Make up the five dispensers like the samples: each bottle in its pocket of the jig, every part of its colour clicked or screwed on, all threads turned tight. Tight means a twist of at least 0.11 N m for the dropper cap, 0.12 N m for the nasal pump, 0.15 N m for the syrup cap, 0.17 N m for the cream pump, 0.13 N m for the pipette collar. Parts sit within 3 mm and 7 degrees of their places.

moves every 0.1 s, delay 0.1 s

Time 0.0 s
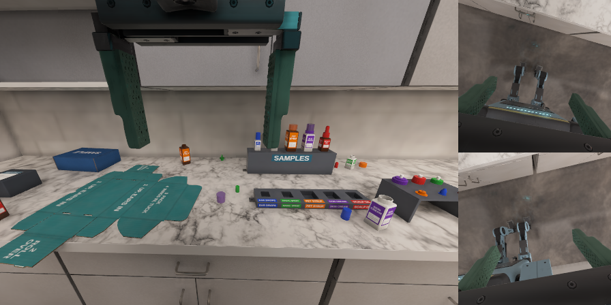C520 R570517277500600501600500500110e616486219 L493508286500600499600500501110e428490271

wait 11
R500497500 L500497500
R500490499e498490497 L500490499e501491498
R500482498501500500500e497480494 L500481498501500500500e501482496
R500475498e496475494 L500475498e501477495
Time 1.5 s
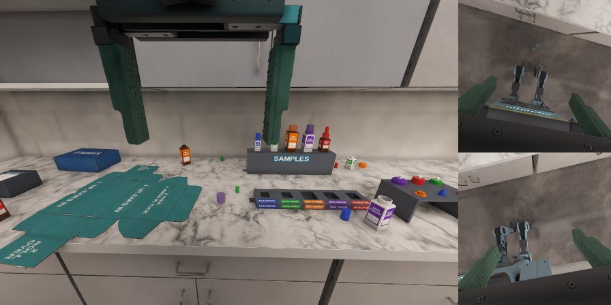C520 R570516277500600501600500500110e616486219 L493507286500600500600500501110e428491271

R500473499e496475496 L500473499e503477495
R500475500e496475497 L500475500e502476494
R500479501e497476497 L500479500e501478496
R500480501e498477498 L500480501e501480497
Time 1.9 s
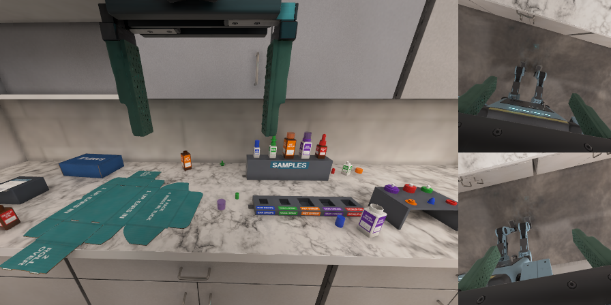C520 R570515280500600502600500500110e614486220 L493506289500600500600500501110e429491272

R500483501e499477499 L500483502e500481499
R500491502499500500500e500480499 L500491502e498485500
R500499502e500491501 L500499502499500500500
hold
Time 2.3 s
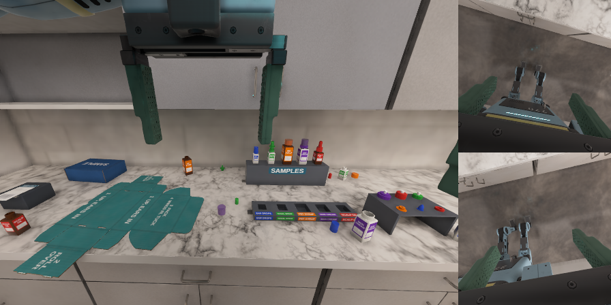C520 R570519284500600501600500500110e613486223 L493510293500600500600500501110e429492275

hold
hold
R500499499 L500499499
hold
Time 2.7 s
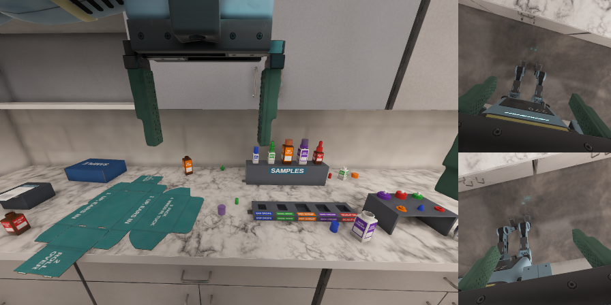C520 R570519284500600501600500500110e613485223 L493510293500600499600500501110e429492275

R502500500
R505499500501502501500
R509498499501503501500
R513498498502504502500
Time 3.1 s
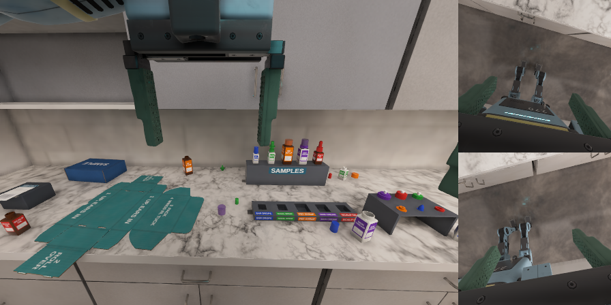C520 R571519284500600502600500498110e614486223 L493510293500600499600500501110e429492275

R516499497502505502500e509506488
R520499496502506503500e510507485
R523499496502507504500e512510485
R525501495503508504500e515514484
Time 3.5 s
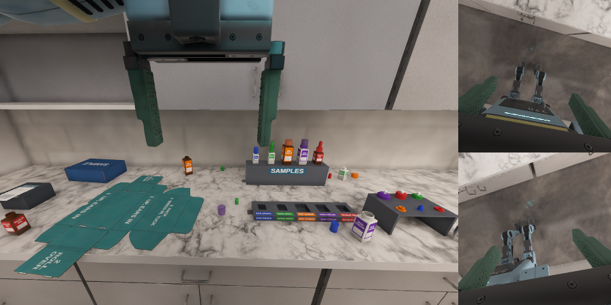C520 R579519283496600505599505490110e618489218 L493510294500600499600500501110e429492275

R527502494503508505500e516517484
R529504494502508506500e517520483
R530507494502509506500e518523484
R529509493502509507500e519526485
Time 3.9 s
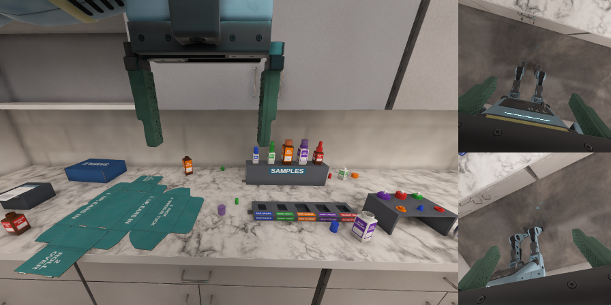C520 R591520280488599509597514478110e625496211 L493510294500600499600500501110e429492275

R529512493502508508500e519529486
R527516494501507508500e519531489
R525519496500506508500e518533492
R521521498500505509500e517535496
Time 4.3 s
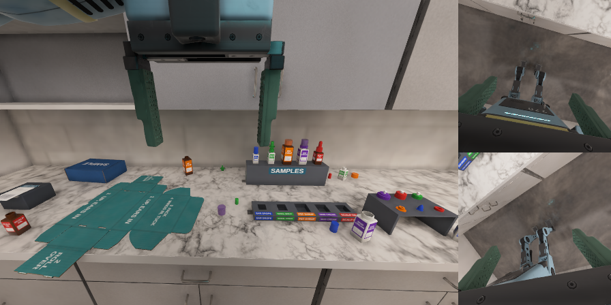C520 R603526277478596514591526468110e634509205 L493510294500600499600500501110e429492275

R517524501500504509500
R513525503499503509500
R508526506498501508500e513535509
R502526509498500507500e512537515
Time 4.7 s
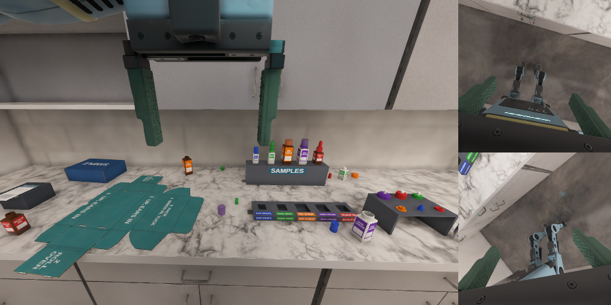C520 R611536278465592515584538462110e641524205 L493510293500600499600500501110e429492275

R497526512498498507500e510536520
R492525515498496506500e507531525
R487523517498495504500e505527528
R482520517498494502500e503524531
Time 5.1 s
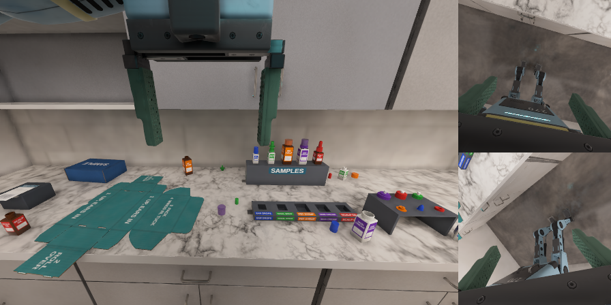C520 R609547283455589510582545464110e645539213 L493510293500600499600500501110e429492275

R479517518498493501500e500522534
R476515518498492500500e498516536 Le499499499
R474512519498492498500e496509538
R471508519499491496500e494504538
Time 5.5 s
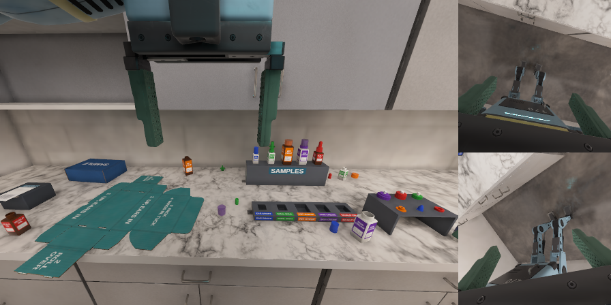C520 R600555291453588503584545471110e645549227 L493510294500600499600500501110e428492275

R470505517500491494500e492499536
R472503514500492493500e490497535
R473501513500492492500e489493533
R475500512501493492500e487488531
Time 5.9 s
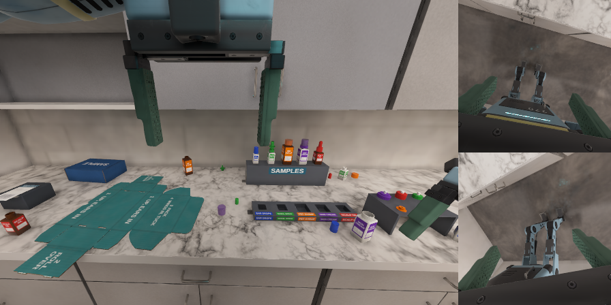C520 R588557298462592496591537482110e642549243 L493510293500600499600500501110e429491275

R477499511502494491500e487485527
R479499509502494490500e487483524
R481497507502495490500e487484522
R483496506502496490500e487482519
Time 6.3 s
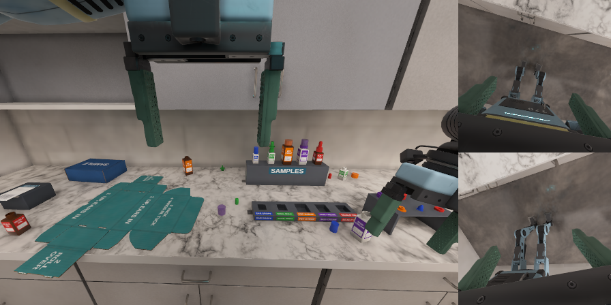C520 R578557303476597495597524492110e636543255 L493510294500600499600500501110e429492275

R485497505502496491500e487482515 Le499498499
R487496505503497491500e489481511
R490497504502498492500e488485512
R492495503502498493500e490486509
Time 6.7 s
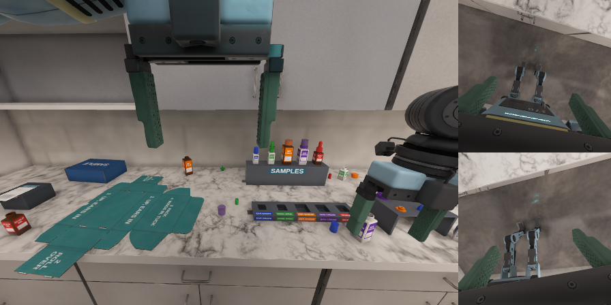C520 R571555305491600497600509497110e629533263 L493510294500600499600500501110e429491275

R494497503502498494500e492488506
R495498502502499495500e494490504
R496498501501499496500e495492503
R498498501501499498500
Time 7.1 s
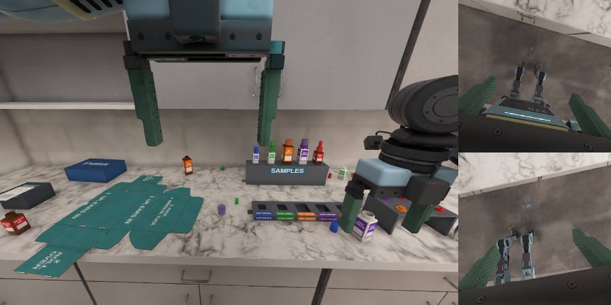C520 R569554306498600499600502499110e627530265 L493510293500600499600500501110e429492275

R499500501501500499500
hold
hold
R490503505499501500500e494494505 L494507508500497500500
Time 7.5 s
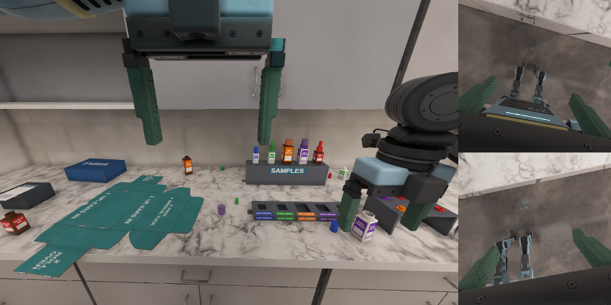C520 R568553306500600500600500500110e626528266 L493510293500600499600500501110e429491274

R480506511499502500500e487489511 L487515517500493500500
R468509518500503500500e479489519 L480524527500490500500
R461511522500503500500 L476529533500487500500
R459514523500504500500 L474532535500486500500
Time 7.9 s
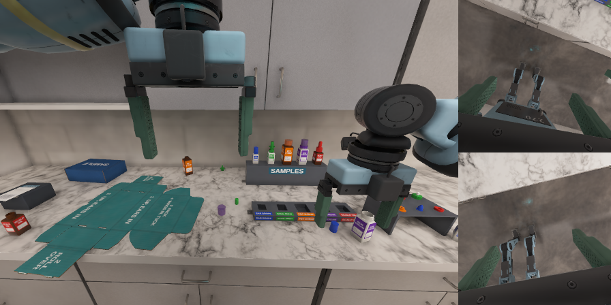C520 R558557312500600500600500496110e621525271 L487518302500600499599500512110e424495277

R459515523500504500500 L474533536500486500500
R459517523500504500500 L475534535500486500500
R459518523501504501500 L475535534501486500500
R461519522501504501500e465503521 L475535534501486500500
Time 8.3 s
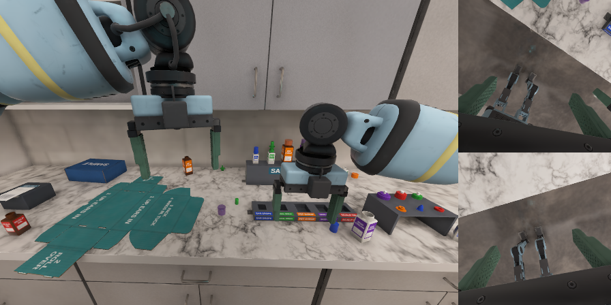C520 R541563323500600499600499490110e606525283 L476532317500600499594500533110e415503282

R464519520500503500500e466503518 L475535534500487500500
R471515516500503500500e471503514 L475535534500487500500
R479511511 L476536533501487500500
R490506506 L476537532501487500500
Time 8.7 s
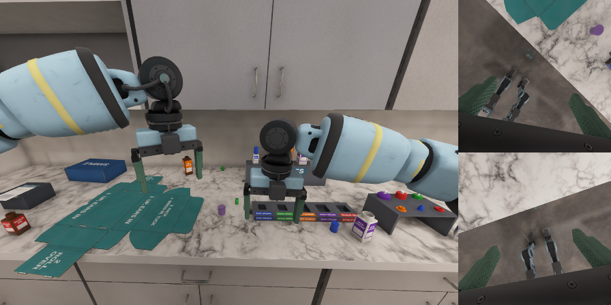C520 R527570330500600499599499485110e592526291 L465548331500600499586500551110e408512285

L477537532500487500500
L478537532500487500500
L479536530501488500500
L483528523501491500500
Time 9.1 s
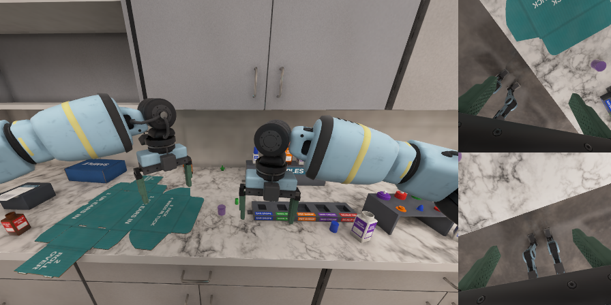C520 R525572331500600499599500485110e589527292 L455564345500600499574500567110e405521288

L488519516500494500500e500508502
L494510508500497500500e501502501
hold
L500499500501500500500
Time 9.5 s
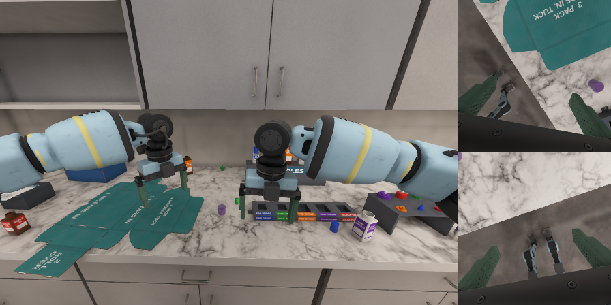C520 R525571331500600499599500485110e589527292 L451571351500600499569500573110e405525290

hold
R499500500 B501500501
B507503508
B519508522
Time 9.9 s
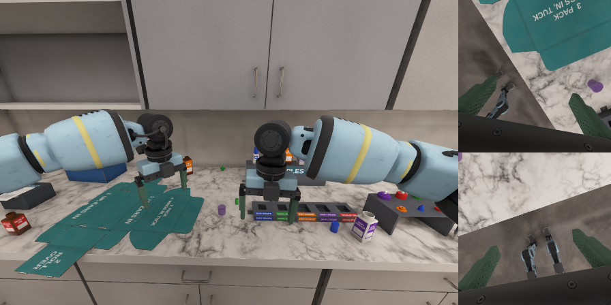C520 R525571332500600500599500485110e589527293 L450571351500600500569500573110e404525290

B532514538
B543519551
B551523560
B555525565
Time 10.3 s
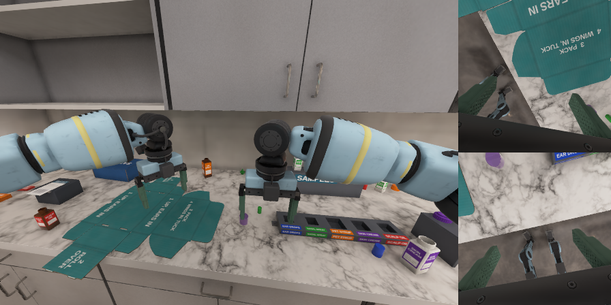C520 R525571331500600499599500486110e592527287 L450571351500600500569500573110e408525289

B555525565
B551523561
B544520553
B534515541
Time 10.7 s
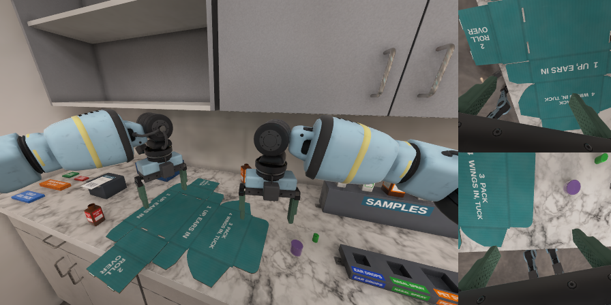C520 R525572331500600499599500485110e592527287 L450571351500600500569500573110e408525288

B522510526
B510504512
B508500510
B518500521
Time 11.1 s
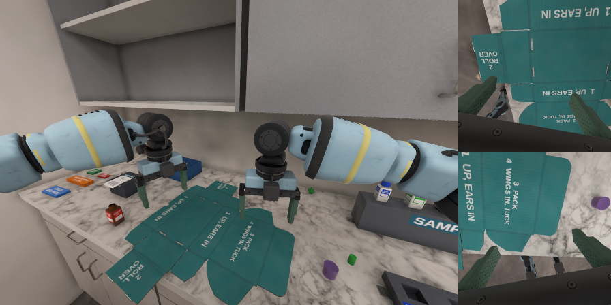C520 R525571331500600499599499485110e589527291 L451571351500600500569500573110e406525289

B534501537
B548502551
B557503561
B561504565
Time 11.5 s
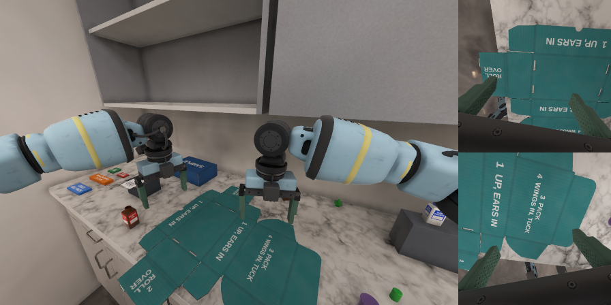C520 R525571331500600499599500485110e591527287 L450571351500600500569500573110e407525288

B560504565
B556504561
B548503553
B536502540
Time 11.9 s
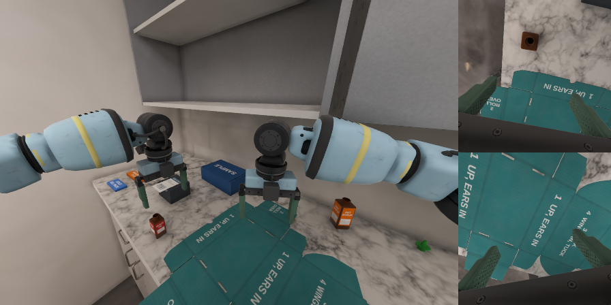C520 R525571331500600499599500485110e591527287 L450571351500600500569500573110e407525288

B522501525
B508500510
R501498496
hold
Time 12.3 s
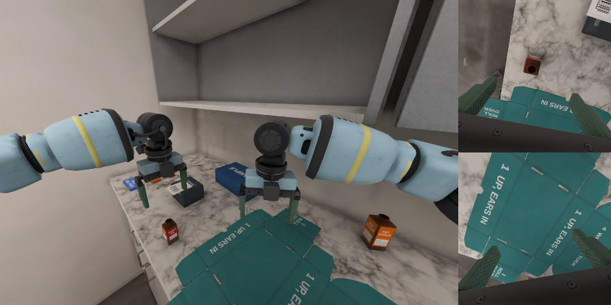C520 R525571331500600499599500485110e589527292 L451571351500600500569500573110e405525289

hold
hold
hold
hold
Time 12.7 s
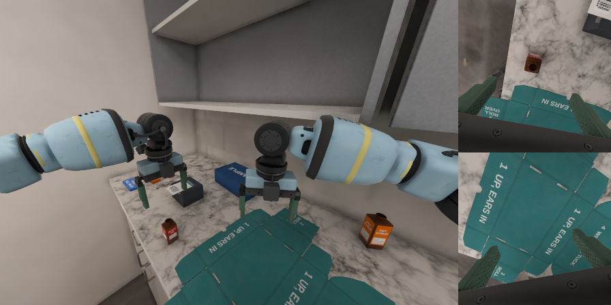C520 R525571331500600499599500485110e589527292 L451571351500600500569500573110e405525289

hold
hold
hold
R510503507 L500509503
R521507513 L501518505500499500500
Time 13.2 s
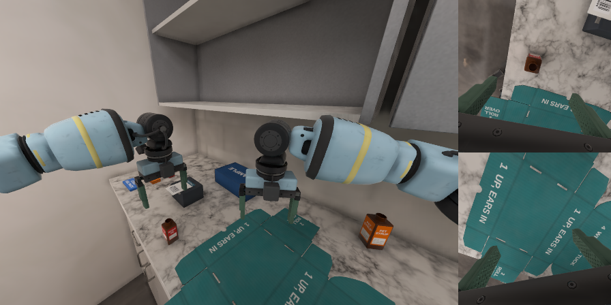C520 R525571331500600499599500485110e589527292 L450571351500600500569500573110e405525289

R532513519 L501528507
R538517523 L501530508500499500500
R542517523 L501527507499499500500
R545513522e520507492 L501519505500499500500
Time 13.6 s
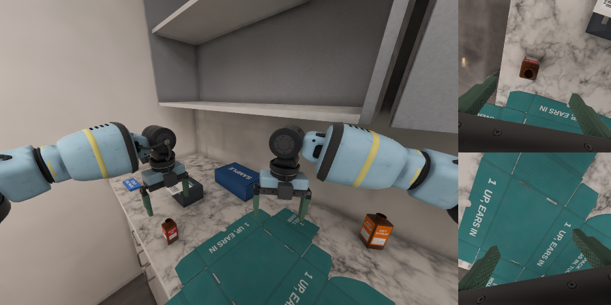C520 R537576339500600499599500485110e595531291 L451582353500600500568500573110e406530291

R547507521 L500510502500499500500
R548501519
R549500517
R550500515500501500500
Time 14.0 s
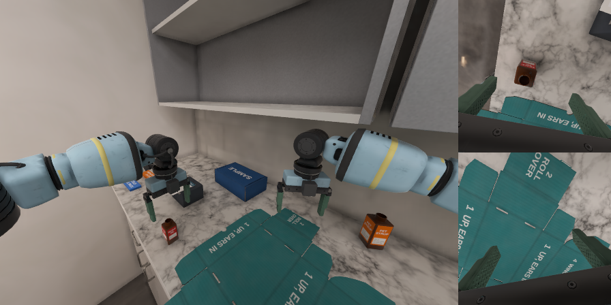C520 R558580347500600499599500485110e603534287 L451587354500600499567501574110e406533292

R551500512e516500489
R552500510 L500500500
R551499507
R551500505
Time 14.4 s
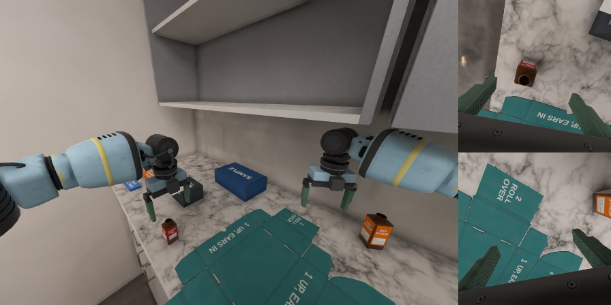C520 R580580352500600499599500485110e610535283 L451587355500600499567500574110e406533292

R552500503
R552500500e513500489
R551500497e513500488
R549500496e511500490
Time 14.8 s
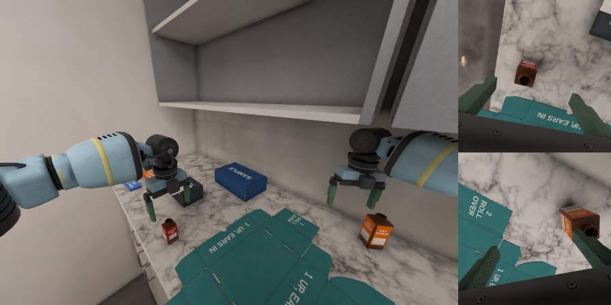C520 R602580353500600499599500485110e616537279 L451587354500600499567501574110e406533292

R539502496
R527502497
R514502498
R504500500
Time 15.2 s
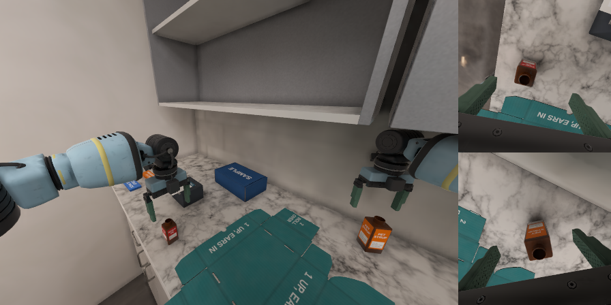C520 R619581351500600499599500485110e619537276 L451587355500600499567501574110e406533292

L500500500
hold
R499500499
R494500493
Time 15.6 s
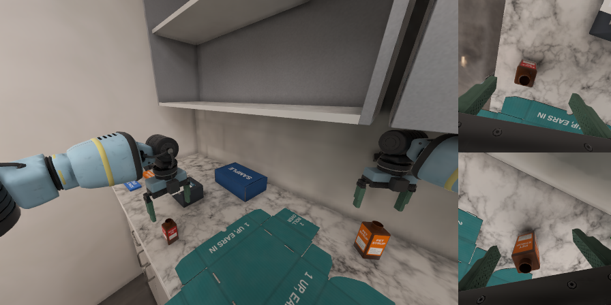C520 R620581351500600499599500485110e620537276 L451587355500600499567501574110e406533292

R489499486501500500500
R483499478501499500500
R481499474
R484501477500499500500
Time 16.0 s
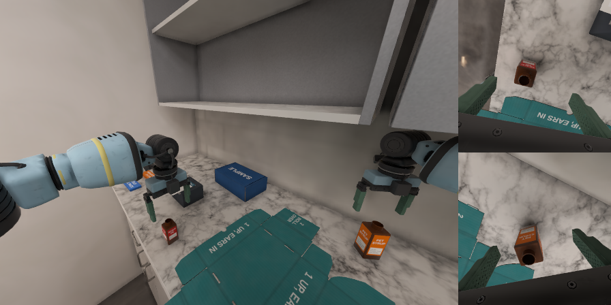C520 R616581346500600500599500485110e625538271 L451587355500600499567501574110e406533292

R488502484500499500500
R494501492
R498500497
hold
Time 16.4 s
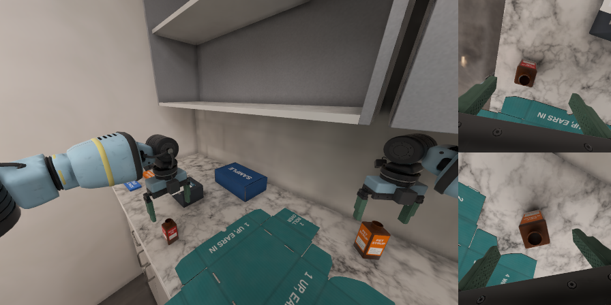C520 R611581339501600501599499486110e629539265 L451587355500600499567501574110e406533292

hold
R500511501500499501460
R501523501
R501529501e502507499
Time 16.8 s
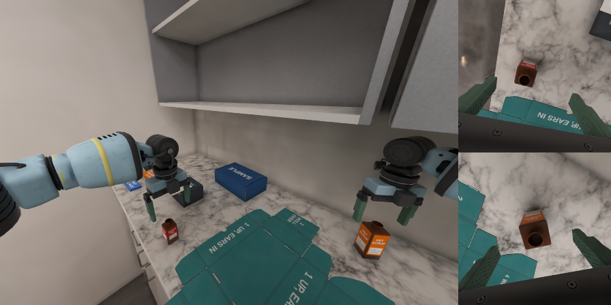C520 R611584339500600500599500487103e629539265 L451587355500600499567500574110e407533292

R500529501
R500525500
R500521499
R500512500
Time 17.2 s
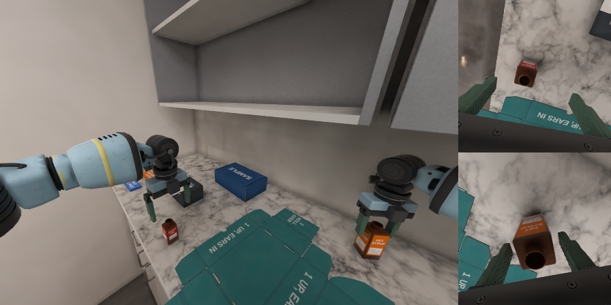C520 R611596339500600500599500487070e630543265 L451587355500600499567501574110e406533292

hold
hold
hold
R500499500500499501475
hold
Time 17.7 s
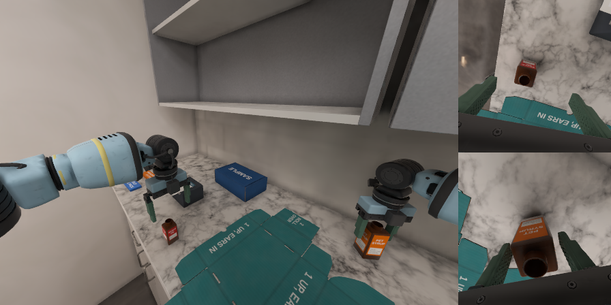C520 R611598339500600500599500488067e630545265 L451587355500600499567501574110e406533292

R500500500500500500500
hold
hold
hold
R499494499500500500496
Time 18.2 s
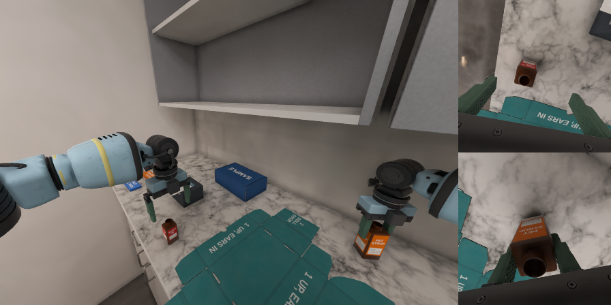C520 R611598339500600500599500488048e630545265 L451587355500600499567501574110e406533292

R497484497
R492475493
R486474487
R478479479
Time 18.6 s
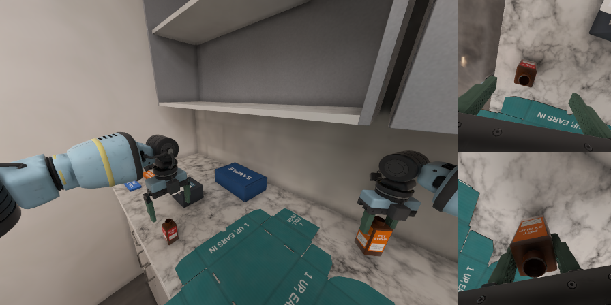C520 R608590337500600501599501488048e631543264 L451587355500600499567501574110e406533292

R470488472499500500500e506493490
R465496469
R464501468
R468503471
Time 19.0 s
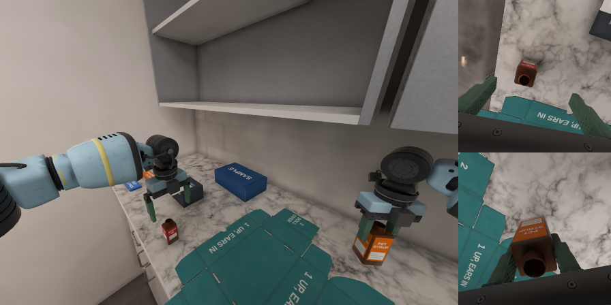C520 R595586325500600501599500488048e633540260 L451587355500600499567501574110e407533292

R475503477
R484503486
R493502494
hold
